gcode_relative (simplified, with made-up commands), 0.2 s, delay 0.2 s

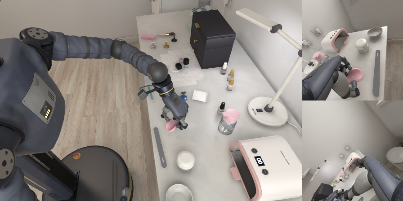R 414 -323 228, 51 86 -5, 84 -51 -21, 96, tips 15 -12 123, 21 106 124, 4 106 125, -13 107 122, -28 104 102. L 527 -11 51, -12 -6 -99, -69 72 4, 21, tips 16 -21 107, 17 -72 107, 6 -44 69, -10 -41 61, -21 -40 56. Camera 441 -424 693, 2 65 -76, 99 -11 -7

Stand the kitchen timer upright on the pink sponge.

T2 G91 G1 X20.0 Y20.2 Z19.3 A-0.3 B-0.5 C2.1 S21.3
T2 M100 (middle) 0.0 0.0 1.0
